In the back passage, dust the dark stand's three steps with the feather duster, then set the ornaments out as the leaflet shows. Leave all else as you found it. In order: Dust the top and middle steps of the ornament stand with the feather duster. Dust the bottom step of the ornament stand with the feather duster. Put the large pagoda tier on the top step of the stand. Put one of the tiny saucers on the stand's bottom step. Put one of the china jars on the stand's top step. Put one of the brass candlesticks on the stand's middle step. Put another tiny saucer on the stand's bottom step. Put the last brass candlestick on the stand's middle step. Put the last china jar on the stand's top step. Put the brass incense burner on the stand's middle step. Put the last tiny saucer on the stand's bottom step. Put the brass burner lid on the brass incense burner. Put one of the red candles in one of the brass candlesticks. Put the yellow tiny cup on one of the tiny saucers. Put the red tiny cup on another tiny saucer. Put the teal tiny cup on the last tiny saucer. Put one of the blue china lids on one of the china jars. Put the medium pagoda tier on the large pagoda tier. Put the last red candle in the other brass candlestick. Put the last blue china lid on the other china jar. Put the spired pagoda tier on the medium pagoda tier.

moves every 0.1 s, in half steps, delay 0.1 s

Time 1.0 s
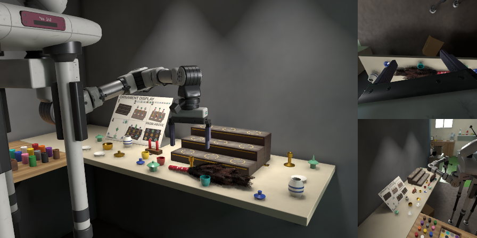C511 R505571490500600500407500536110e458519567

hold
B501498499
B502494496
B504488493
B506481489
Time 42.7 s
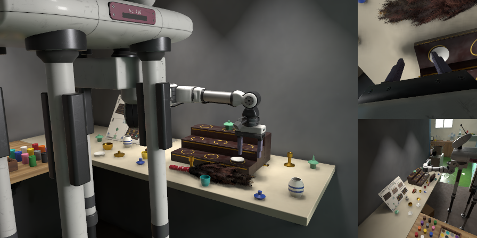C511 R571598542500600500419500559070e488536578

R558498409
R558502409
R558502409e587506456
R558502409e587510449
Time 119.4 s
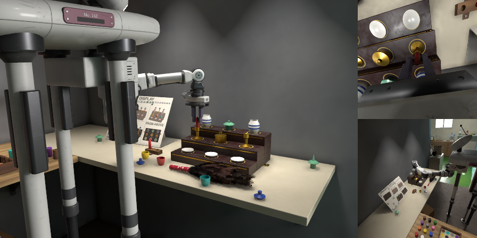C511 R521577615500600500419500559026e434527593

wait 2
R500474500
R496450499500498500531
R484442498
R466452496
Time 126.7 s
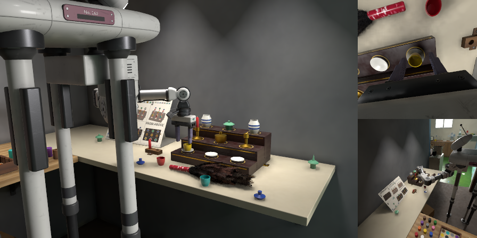C511 R499595593501600500419500558058e406539585

R399520458
R408538463
R434548473
R463548485
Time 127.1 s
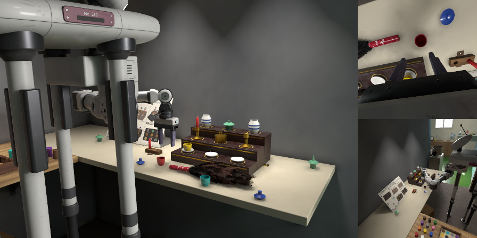C511 R479600585501600500419500558058e388543574

R485532492
R494512499
hold
R500500500
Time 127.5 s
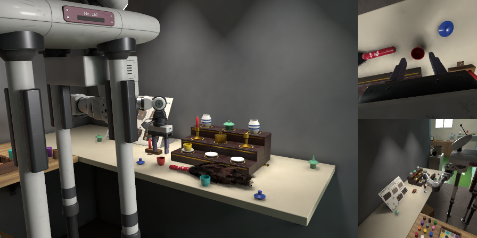C511 R476605584501600500419500558058e386545572

R500504500
R500526502
R500548502e501532496
R500552502
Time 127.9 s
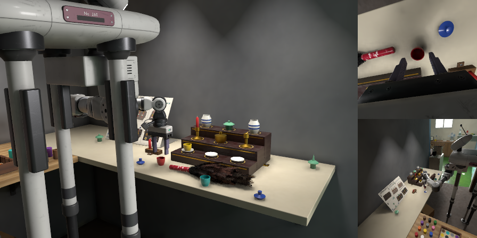C511 R476609584500600500419500558058e386548572

R500544500500500500460
R500526500500500500460
R500510500500500500460
R500502500500500500460
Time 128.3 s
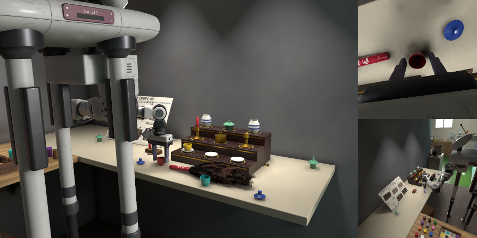C511 R476616584500600500419500558052e386551571

R500500500500500500461
hold
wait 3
R502476499
R511452499
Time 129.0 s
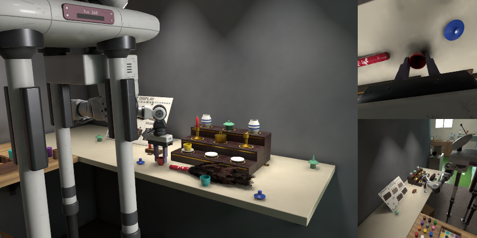C511 R476616584500600500419500558038e386550571

R534434496
R559432494
R582442492
R595456491e597486559
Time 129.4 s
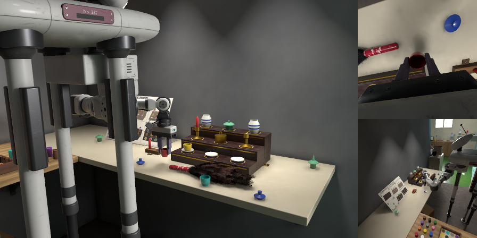C511 R485603583500600500419500558038e397544580

R602470488
R604480489
R606486489
R606488487
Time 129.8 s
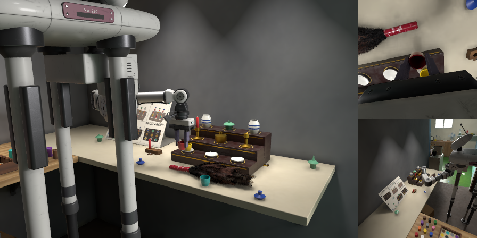C511 R506596581500600500419500558038e419542591

R606494487
R602496488
R584498492
R561498495502500499500
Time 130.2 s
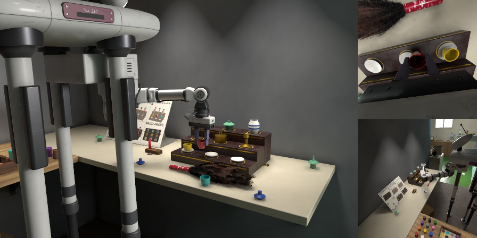C511 R528595578500600499419500559038e441540595

R532500498
R511500499
hold
hold
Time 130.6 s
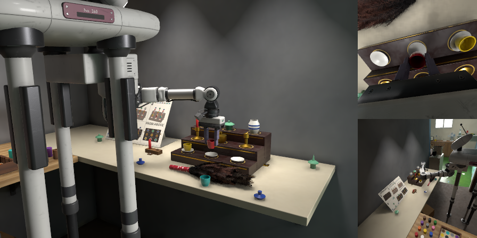C511 R534595578500600500419500558038e445540595

R498516500
R498530500e498520500
R500536500e498528500
R500532500e498520500
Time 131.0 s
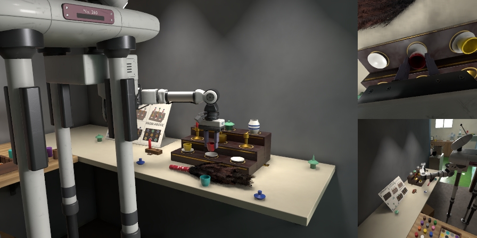C511 R534600578500600500419500558038e445543595

R500524498e498514500
R500518498500500500514e500506500
R500510500e500502500
Re500500500
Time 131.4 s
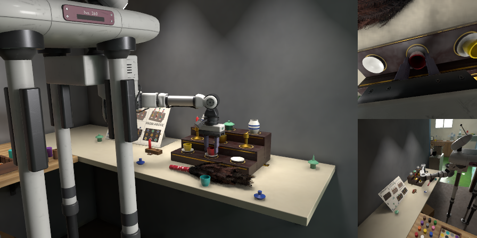C511 R534604578500600500419500558038e445545595

R500502500
hold
R500500500
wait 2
R500480500
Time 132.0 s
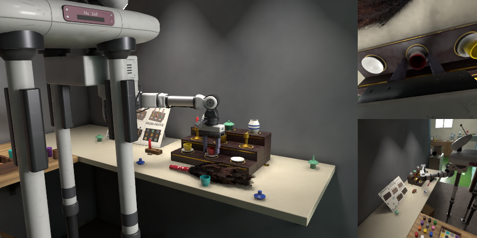C511 R534604578500600500419500558052e445545595

R499460496500500500505
R494456474
R487464445
R481474419
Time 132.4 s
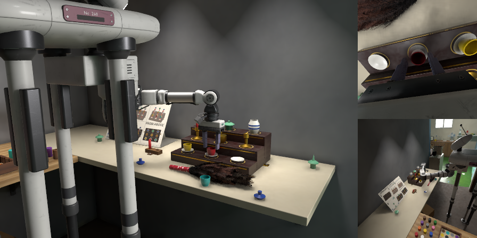C511 R533597574501600500419500558052e445541595

R477482402
R477492395e521500499
R475500393e529506499
R475508393e533510500
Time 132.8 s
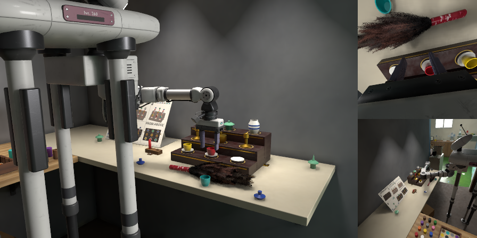C511 R529594553500600501419500558057e449540595

R475516395
R476526399
R478536406
R482542430
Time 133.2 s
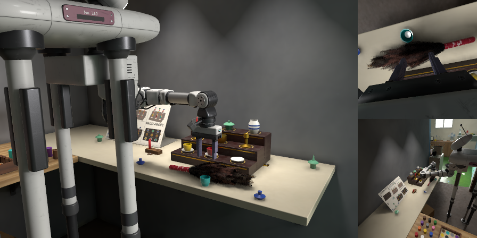C511 R524597534500600501419500558057e457541594

R488542456498502500500
R495526480
R500508494
hold
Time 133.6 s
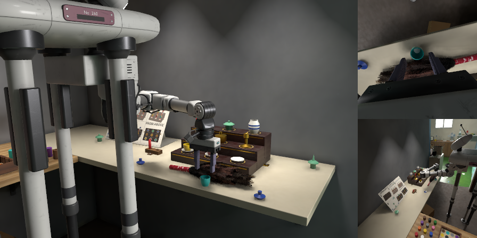C511 R521605523501600500419500559057e463545593

hold
R500526502
R500550502
R502554500
R502542500500500500460e499526498
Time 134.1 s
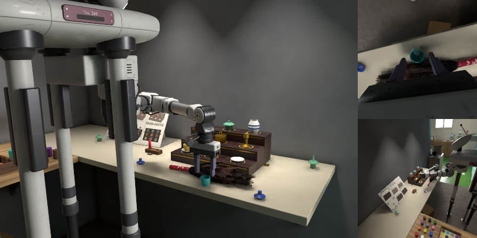C511 R521610523500600500419500559057e463548593

R500526500500500500460
R500510500500500500460
R500502500
R500500500500500500460
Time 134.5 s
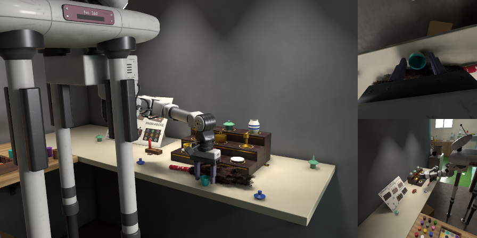C511 R522616523500600500419500559044e463551592

R500500500500500500461
hold
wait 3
R497486497
R494470492
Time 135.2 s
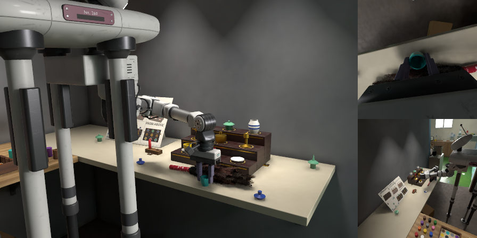C511 R522616523500600500419500559038e463551592

R494446484
R498428483
R518420502
R543424527e513466497
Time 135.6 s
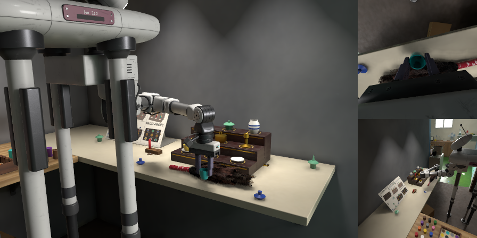C511 R521604521500600500419500559038e466544593

R561438546e511474497
R570452559500498500500e508478500
R574466568e508486500
R577478573
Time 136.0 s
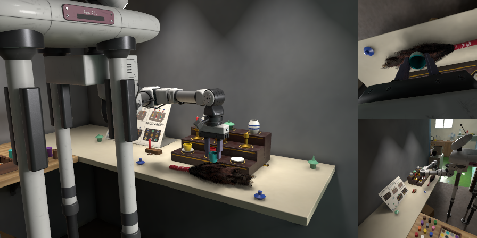C511 R534591531500600499419500558038e468539592

R576492575
R576500577
R572514576
R567524572
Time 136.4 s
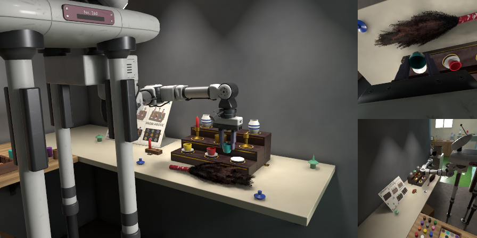C511 R550589547500600499419500558038e472539591

R553528561
R537526542
R519518521
R506508508
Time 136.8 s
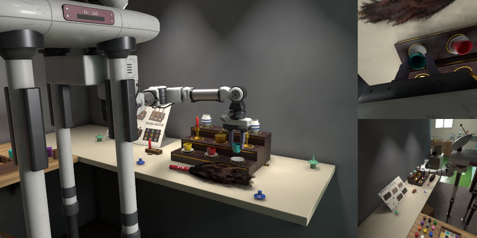C511 R559594558500600499419500558038e475540590

hold
hold
R500514500
R500528500
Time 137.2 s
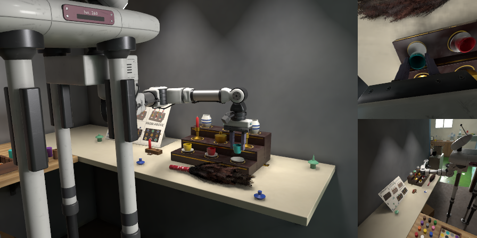C511 R560595559500600500419501558038e475541590

R500536498
R500534498
R500526500
R500518500500500500514
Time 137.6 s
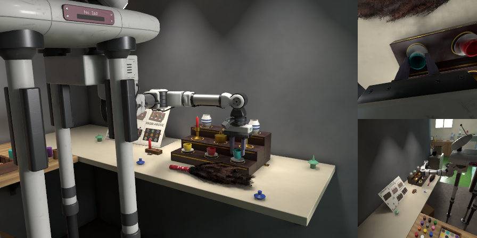C511 R560602558500600500419500558038e475544590

R500510500
R500504500
hold
hold
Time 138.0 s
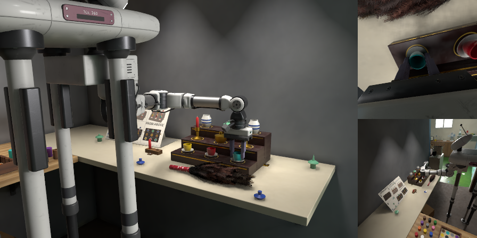C511 R560604558500600500419500558039e475545590

hold
R500500500
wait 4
R500482500
R496464501500500500479
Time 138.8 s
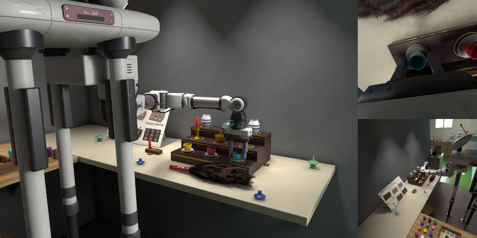C511 R560604558500600500419500558052e475545590

R478462507e480488507
R456470512
R427478521
R407482526
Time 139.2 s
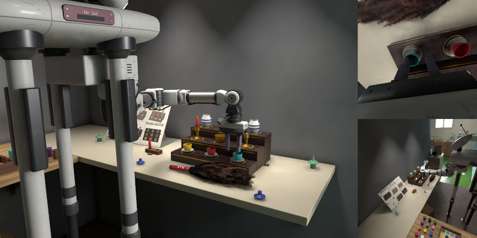C511 R551596561501600500419500558031e466542593

R396488528
R396492530
R396496530e388506503
R394496529
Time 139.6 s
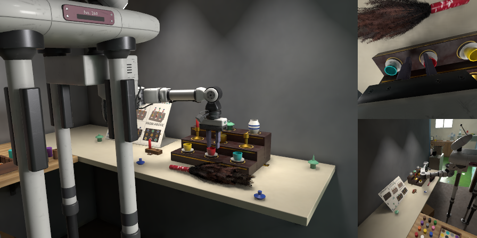C511 R529594567501600500419501558031e443541595

R394498529
R396500530
R396502530
R396504528e388510462
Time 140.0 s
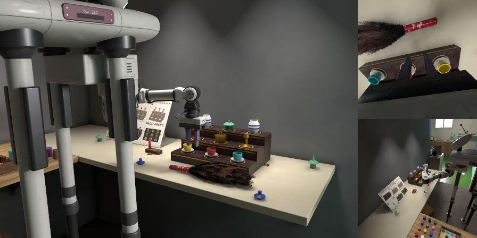C511 R507594573501600500419501558031e418542590

R396506528
R396506530
R396510530
R396512528
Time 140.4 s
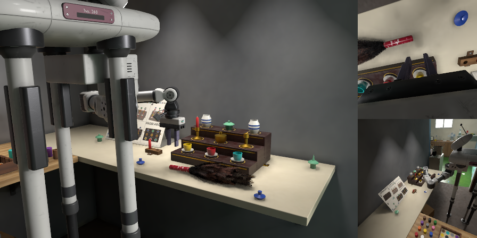C511 R485596579501600500419501558031e394544578

R396514528e410510424
R396518528e414514417
R398524528e426516416
R405528526
